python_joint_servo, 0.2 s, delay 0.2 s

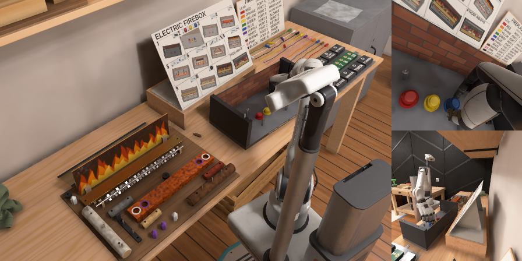R joints 46 17 106 30 36 -72, 544 -370 54, -1 1 -100, 98 -22 -1, 13, tips 22 43 176, 21 92 177, 10 63 90, -14 60 80, -31 59 72. Torso joints 410. Base. Camera -446 730 1199, 61 -40 -68, -54 -84 0
arm.servo_j([0.801, 0.291, 1.857, 0.518, 0.634, -1.249])
arm.gripper.move(0.013)
arm.move_thumb(0.022, 0.043, 0.176)
arm.move_index(0.021, 0.092, 0.177)
arm.move_middle(0.010, 0.063, 0.090)
arm.move_ring(-0.014, 0.060, 0.080)
arm.move_little(-0.031, 0.059, 0.072)
torso.move(0.410)
base.move(0.000, 0.000, 0.000)

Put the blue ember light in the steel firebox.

arm.servo_j([0.800, 0.303, 1.856, 0.517, 0.631, -1.248])
arm.gripper.move(0.000)
arm.move_thumb(0.022, 0.053, 0.174)
arm.move_index(0.023, 0.082, 0.175)
arm.move_ring(-0.014, 0.060, 0.079)
arm.move_little(-0.030, 0.059, 0.072)
